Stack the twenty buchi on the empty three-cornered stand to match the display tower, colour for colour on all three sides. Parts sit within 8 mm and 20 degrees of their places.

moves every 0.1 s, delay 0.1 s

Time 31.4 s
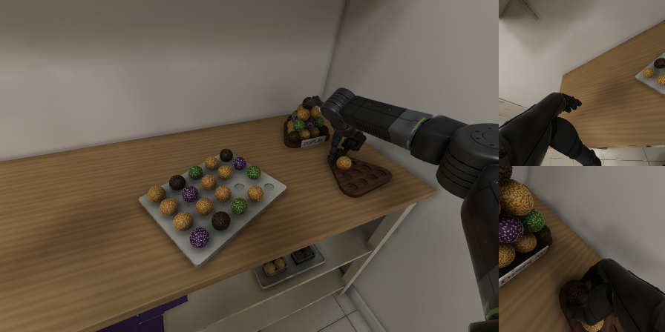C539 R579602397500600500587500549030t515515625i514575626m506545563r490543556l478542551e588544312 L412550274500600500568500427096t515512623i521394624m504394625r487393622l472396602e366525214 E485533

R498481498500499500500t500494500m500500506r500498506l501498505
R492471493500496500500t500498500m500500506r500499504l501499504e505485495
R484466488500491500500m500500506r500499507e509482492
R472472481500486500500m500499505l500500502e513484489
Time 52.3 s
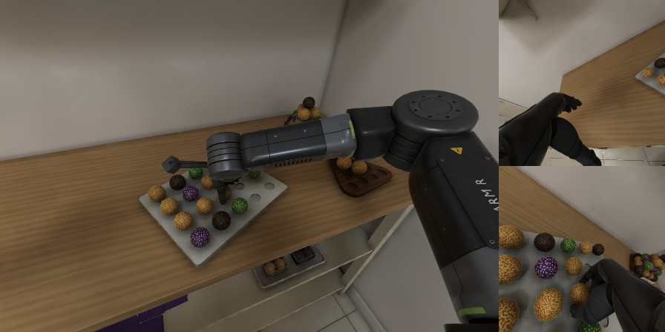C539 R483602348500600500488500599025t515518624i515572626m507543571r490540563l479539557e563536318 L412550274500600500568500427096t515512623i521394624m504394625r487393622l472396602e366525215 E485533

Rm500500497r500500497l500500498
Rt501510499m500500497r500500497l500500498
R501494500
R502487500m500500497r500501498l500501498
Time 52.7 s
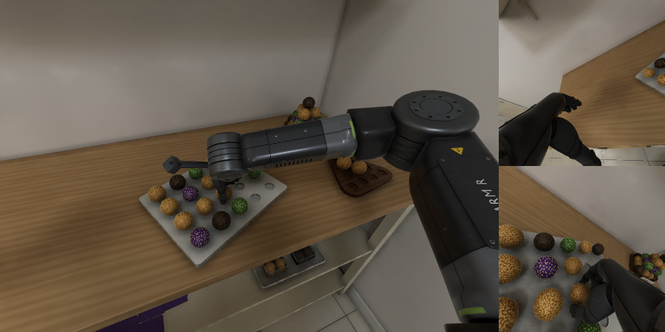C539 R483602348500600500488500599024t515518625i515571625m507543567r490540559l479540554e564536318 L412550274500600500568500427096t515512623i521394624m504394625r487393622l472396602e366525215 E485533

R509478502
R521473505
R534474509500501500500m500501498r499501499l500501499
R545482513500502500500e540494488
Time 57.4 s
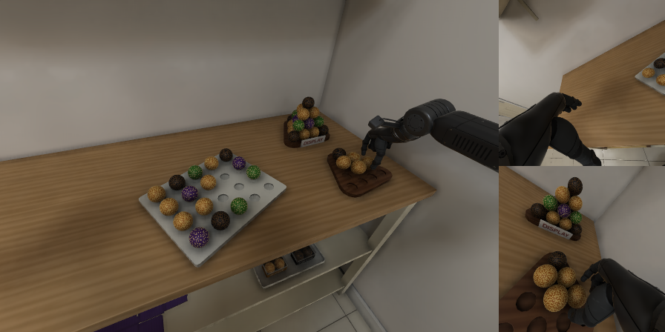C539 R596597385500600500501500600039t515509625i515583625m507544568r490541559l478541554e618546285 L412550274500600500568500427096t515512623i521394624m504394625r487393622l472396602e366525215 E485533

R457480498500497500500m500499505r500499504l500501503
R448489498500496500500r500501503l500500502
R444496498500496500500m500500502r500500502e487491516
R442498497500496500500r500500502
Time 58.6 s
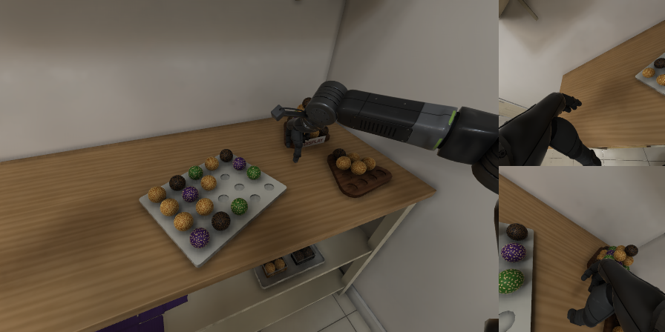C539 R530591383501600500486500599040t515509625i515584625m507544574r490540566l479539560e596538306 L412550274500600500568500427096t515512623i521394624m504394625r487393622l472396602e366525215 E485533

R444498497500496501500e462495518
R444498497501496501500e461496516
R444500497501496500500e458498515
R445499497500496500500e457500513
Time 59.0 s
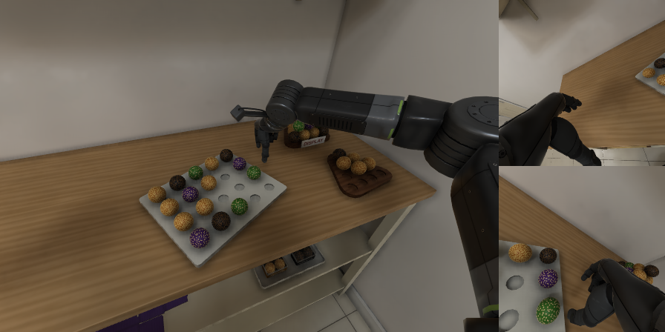C539 R507591382500600500480500598040t515509625i515584625m507544574r490540566l479539560e580535314 L412550274500600500568500427096t515512623i521394624m504394625r487393622l472396602e366525215 E485533

R444499497500496501500e455501511
R445499497500496501500e454501508
R451498497501496500500e457501505
R457499497501497500500e462502502
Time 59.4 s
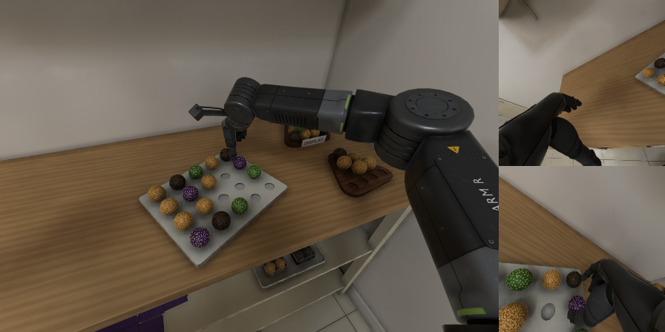C539 R483590381500600499475501597040t515509625i515584625m507544574r490540566l479539560e561535318 L412550274500600500568500427096t515512623i521394624m504394625r487393622l472396602e366525214 E485533

R467499498501498500500
R477499498500498501500
R490499499
hold
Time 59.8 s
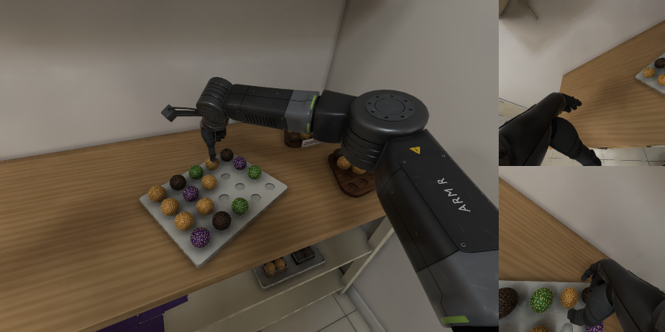C539 R471591381500600499471501596040t515509625i515584625m507544574r490540566l479539560e548536319 L412550274500600500568500427096t515512623i521394624m504394625r487393622l472396602e367525214 E485533

hold
hold
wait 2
R502499499
R503499499
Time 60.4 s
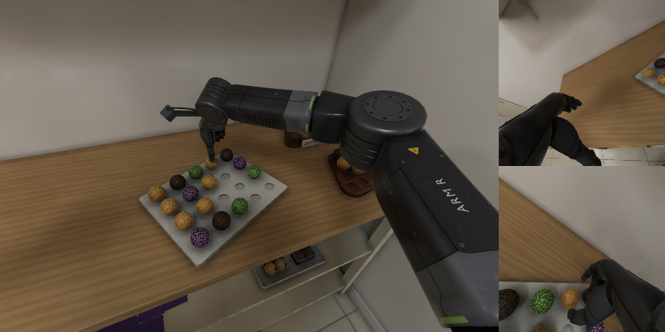C539 R470591381500600500471500596040t515509625i515584625m507544574r490540566l479539560e548537319 L412550274500600500568500427096t515512623i521394624m504394625r487393622l472396602e367525214 E485533

hold
hold
hold
R501512499t500504500i500495500
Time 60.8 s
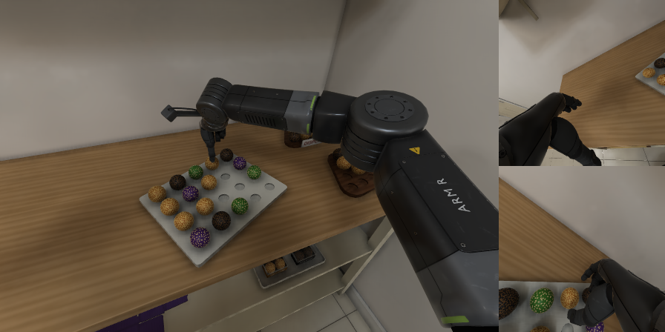C539 R471591381500600500471500596040t515509625i515584625m507544574r490540566l479539560e548537319 L412550274500600500568500427096t515512623i521394624m504394625r487393622l472396602e366525214 E485533

R501525499
R502528499i500495500
R502520500t500503500i500495500
R501510500t500503500i500495500
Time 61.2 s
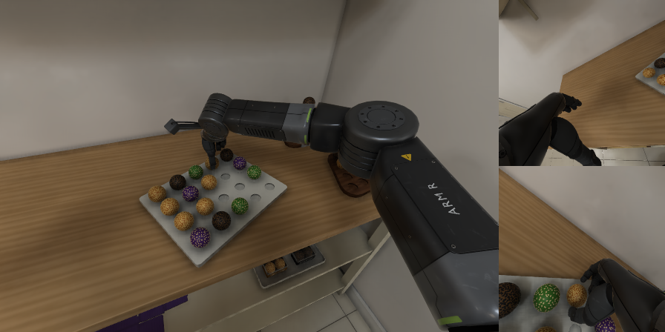C539 R471600381500600500471500596033t515513625i515579625m507544574r490540566l479539560e548541320 L412550274500600500568500427096t515512623i521394624m504394625r487393622l472396602e367525214 E485533

R501503499t500504500i500495500
Rt500504500i500495500
Rt500504500i500495500
R501498499t500502500i500498500
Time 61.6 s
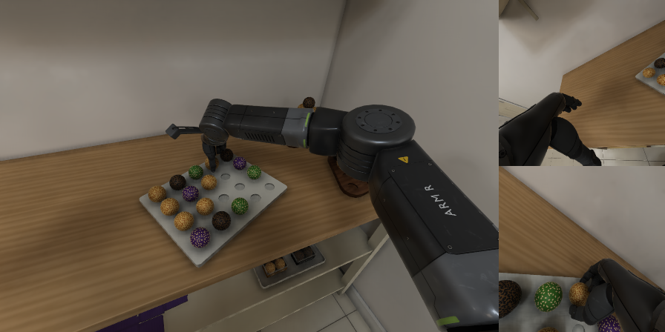C539 R471602381500600500471500596027t515516625i515574626m507544574r490540566l479539560e548542320 L412550274500600500568500427096t515512623i521394624m504394625r487393622l472396602e367525214 E485533

R502491499t500506499i500494499m500500498r500500499l500500499
R503482499500501500500t500509498i501492498m500500497r500500497l501500497e501488498
R509471499501504500500m500500497
R518466498500507500500t500510499i501490499m500500497r500500497l501500497
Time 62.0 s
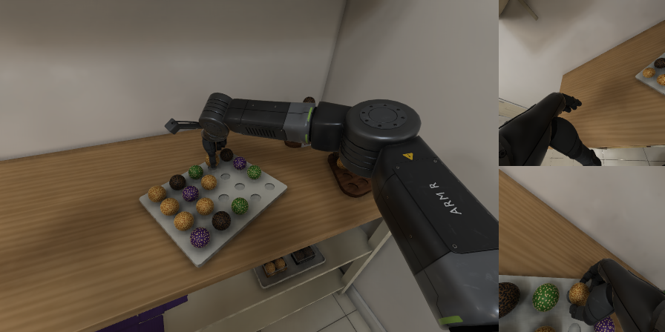C539 R471597380500600500472500596025t515517624i515572625m507544572r490540564l479539558e548540320 L412550274500600500568500427096t515512623i521394624m504394625r487393622l472396602e367525214 E485533

R533469498500511500500i501491499m500500497r500500497
R545478497500514500500m500500497r500500497l500500498
R553488497500515500500t501509499i501491498m500500497r500500497l500500498e536486494
R556495496500515500500
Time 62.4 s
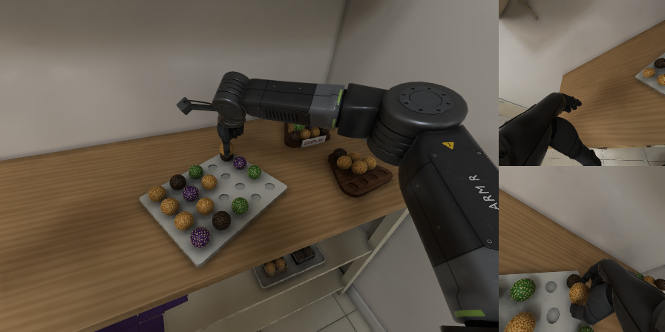C539 R486586380500600500489500599025t515518624i515572626m507544568r490540561l479539555e558533318 L412550274500600500568500427096t515512623i521394624m504394625r487393622l472396602e367525214 E485533

R556497496499515499500m500500497r500501497l500501498
R556498496499515499500
R556498496500515500500m500500497l500501498e536496488
R556498496500515500500
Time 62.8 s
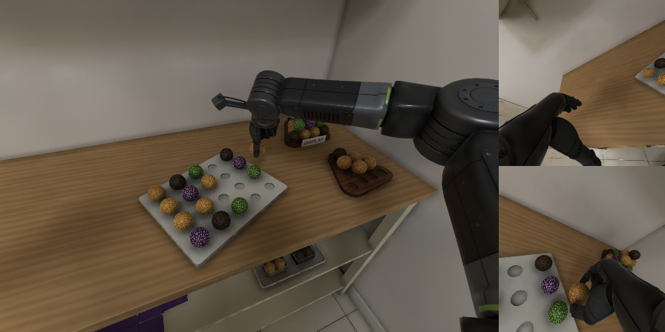C539 R509585378500600500511500599025t515518625i515572625m507544565r490541558l479540552e574530314 L412550274500600500568500427096t515512623i521394624m504394625r487393622l472396602e366525214 E485533

R556498496499515500500m500501498r499501499l500501499
R556499496499515499500
R556498496500515499500e530500484
R555498495500515500500r500502499
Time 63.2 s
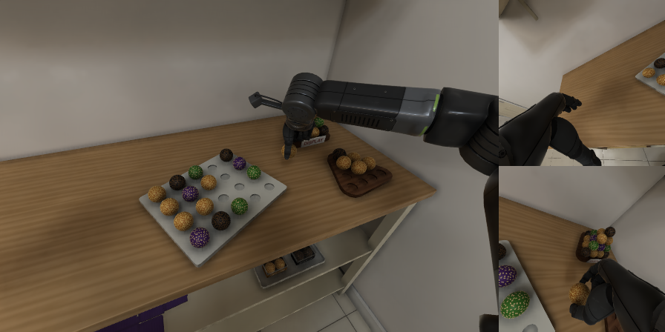C539 R532585377500600500532500595025t515518625i515571625m507545562r490541557l478541551e588531309 L412550274500600500568500427096t515512623i521394624m504394625r487393622l472396602e366525214 E485533

R555498495500515500500
R556498496500515500500
R555498496500515500500
R554498496500515499500e521503483
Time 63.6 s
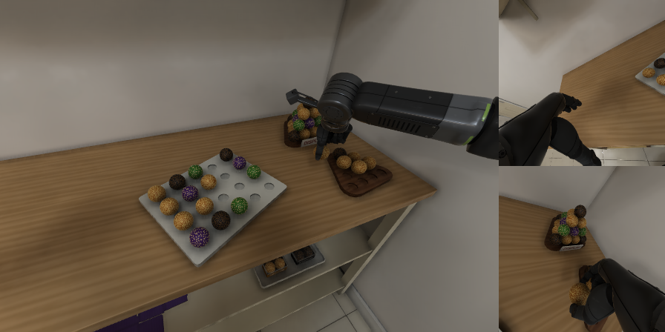C539 R555585375499600500552500585025t515518625i515571625m507545562r490543556l478541551e601532301 L412549274500600500568500427096t515512623i521394624m504394625r487393622l472396602e366525214 E485533

R555498496500516499500e520504483
R555498496500516500500e518505484
R555500496499515500500e517506484
R554504496500515499500
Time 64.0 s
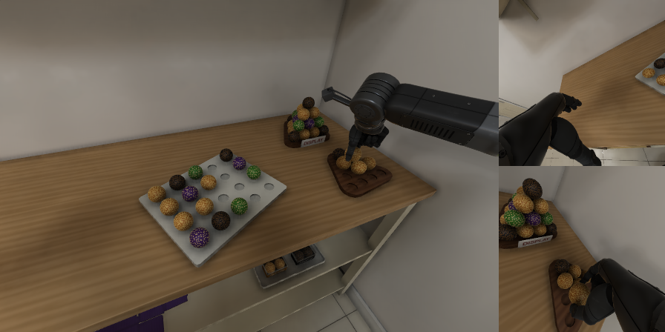C539 R581585373500600500572500570025t515518625i515571625m507545562r490543556l478541551e611535292 L412550274500600500568500427096t515512623i521394624m504394625r487393622l472396602e366525215 E485533

R548512497500515499500
R539523497500515500500
R524528498500513500500
R511527498500509499500
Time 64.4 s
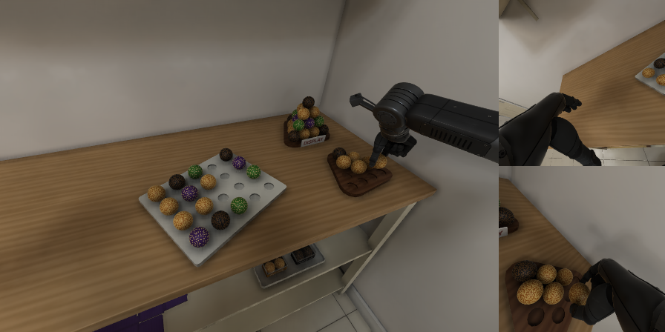C539 R598593372499600500585501553025t515518625i515571625m507545562r490543556l478541551e615540289 L412549274500600500568500427096t515512623i521394624m504394625r487393622l472396602e366525215 E485533

R503520499500505499500
R500512499
hold
R499500499
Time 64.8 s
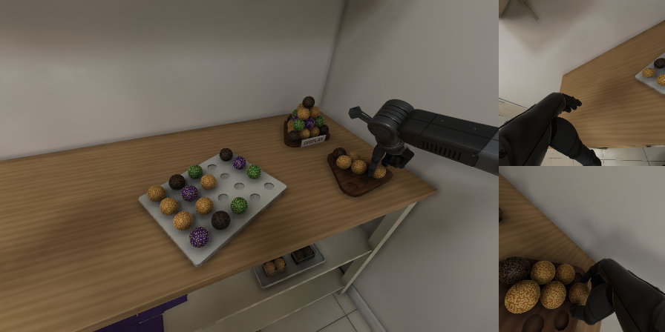C539 R599599372500600500587500549025t515518625i515571625m507545562r490543556l478541551e614541290 L412549274500600500568500427096t515512623i521394624m504394625r487393622l472396602e366525214 E485533

hold
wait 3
R498499500
hold
hold
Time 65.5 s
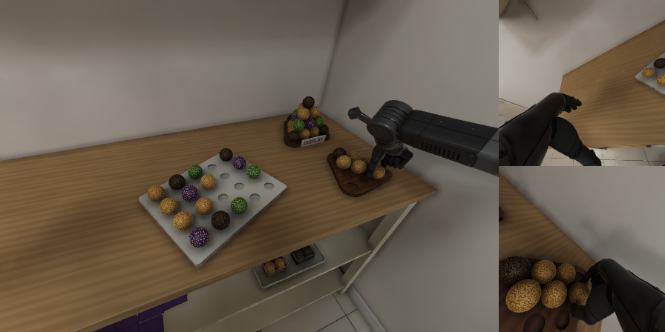C539 R598599372500600500587500549025t515518625i515571625m507545562r490543556l478541551e614542290 L412549274500600500568500427096t515512623i521394624m504394625r487393622l472396602e366525215 E485533

hold
R499501500t500505499i500496499
R499504502t501500500i500499500
Rt500499500i500501500
Rt500498500i500501500
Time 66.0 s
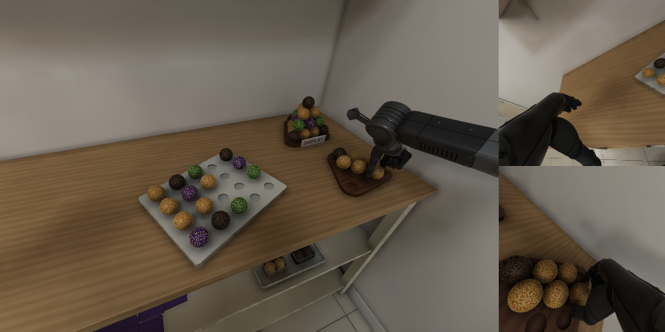C539 R598601373500600500587500549026t515517624i515572625m507545562r490543556l478541551e614542291 L412549274500600500568500427096t515512623i521394624m504394625r487393622l472396602e366525215 E485533

Ri500502500
R500497499t500498500i501502500
R499490499t500493500i500509500m500499504r500498504l500500502e500495500
R495482500i500509500m500499506r500499503l500499503e497491500
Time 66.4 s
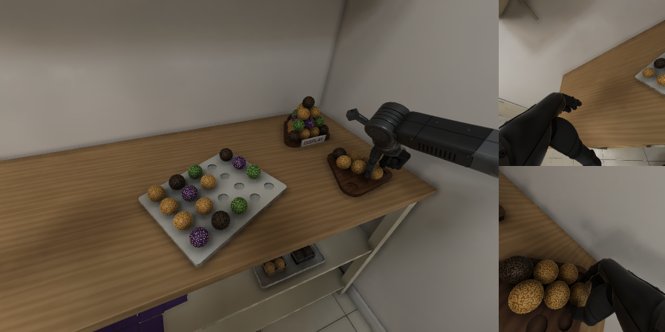C539 R598601373500600500587500549030t515515624i515575626m507545562r490543556l478541551e614542291 L412549274500600500568500427096t515512623i521394624m504394625r487393622l472396602e366525214 E485533

R484475502500496500500t500496500m500500507r500498507l501498506
R470475504500492500500i500503500m500500506
R456480506500488500500m500500505r500500504l500500503
R447489508500485500500m500499504r500500502l500500502
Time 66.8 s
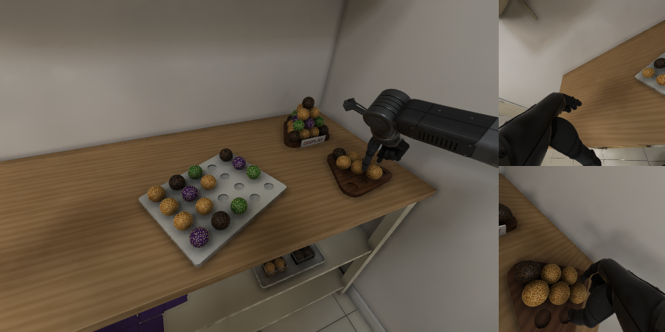C539 R592592374500600500584500554040t515509625i515584626m507544570r490540563l479539557e612538292 L412550274500600500568500427096t515512623i521394624m504394625r487393622l472396602e366525215 E485533

R443496509500484500500r500500502e479492518
R443499508500484500500e476491519
R443500508500484500500l501500501e475491518
R443499508500484500500
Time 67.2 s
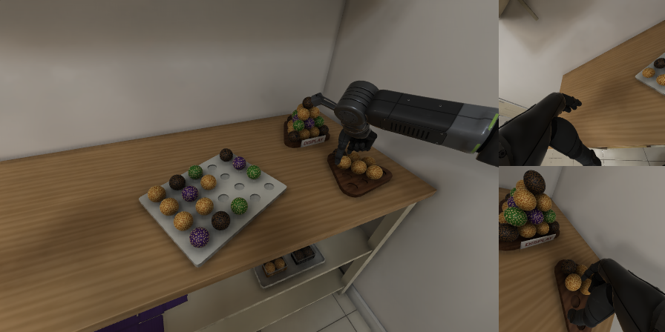C539 R569590378500600500570500571039t515509625i515584626m507543574r490541565l478539559e603535300 L412550274500600500568500427096t515512623i521394624m504394625r487393622l472396602e366525215 E485533

R444499508500484501500
R444500508500484501500
R443499508501484501500e469498517
R443499508501484500500e467496516
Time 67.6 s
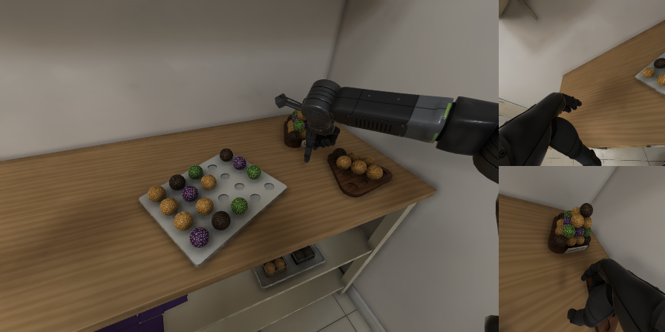C539 R545590382500600499552500586039t515509625i515584626m507543574r490541566l479539559e592533308 L412550274500600500568500427096t515512623i521394624m504394625r487393622l472396602e366525215 E485533

R445499508500484500500e466498514
R444499508500484500500e465500513
R444498508501484501500
R444499508501484501500
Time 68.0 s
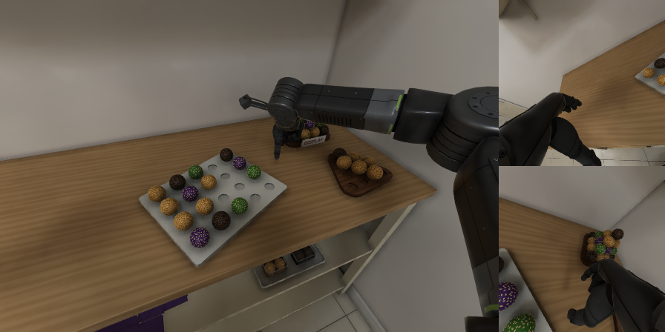C539 R521590386501600500530500595039t515509625i515584626m507543574r490541566l479539559e577532314 L412550274500600500568500427096t515512623i521394624m504394625r487393622l472396602e366525214 E485533

R444499508500484501500
R445499508500484500500e459506507
R449499507501484500500e460504505
R456499506501485501500
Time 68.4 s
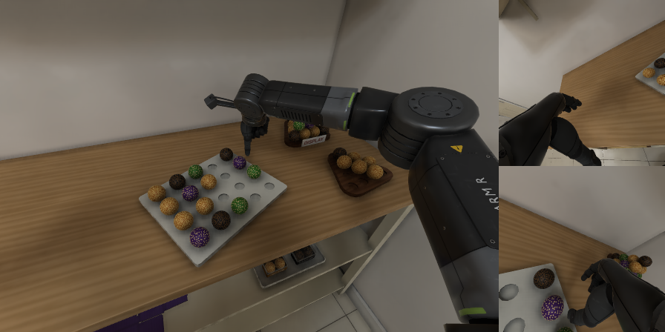C539 R497590389501600499507501600039t515509625i515584626m507543574r490541566l479539559e560535318 L412549274500600500568500427096t515512623i521394624m504394625r487393622l472396602e366525214 E485533

R467499505501488501500
R478499504501492501500
R489499501
R497499500500499500500
